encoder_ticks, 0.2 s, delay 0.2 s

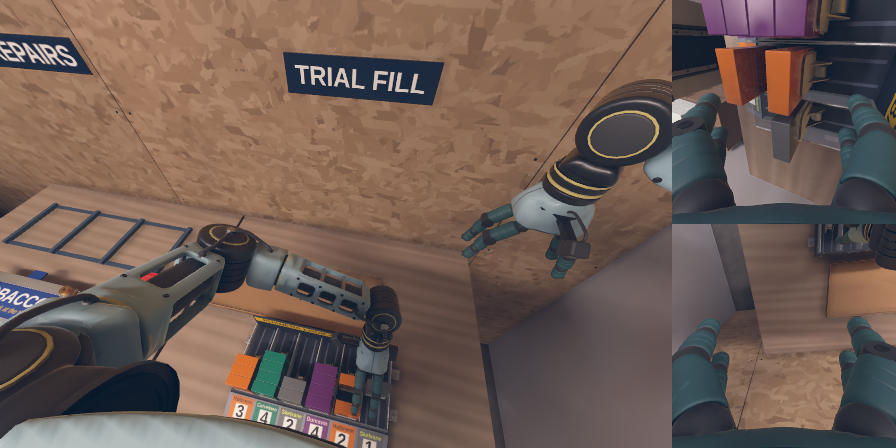R joints 100 50 -85 109 100 -99 -30, 440 -182 443, 0 0 -100, 0 100 0, 112, tips 19 -66 131, 19 66 131, -19 66 131, -19 -66 131. L joints 58 14 -104 91 -99 73 84, 256 -11 112, -39 -3 -92, 92 8 -39, 112, tips 19 66 131, 19 -66 131, -19 -66 131, -19 66 131. Torso joints 938. Base. Head 17 49. Camera 128 22 785, 63 20 -75, 30 -95 0
3181,2615,1077,3289,3184,919,1711,112,19,-66,131,19,66,131,-19,66,131,-19,-66,131,2711,2212,866,3088,921,2873,3005,112,19,66,131,19,-66,131,-19,-66,131,-19,66,131,938,0,0,2048,2244,2602

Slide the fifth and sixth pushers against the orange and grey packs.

3181,2615,1077,3289,3183,920,1711,112,19,-66,131,19,66,131,-19,66,131,-19,-66,131,2791,2229,937,3078,1009,2960,2954,112,19,65,131,19,-66,131,-19,-66,131,-19,65,132,938,0,0,2048,2244,2602
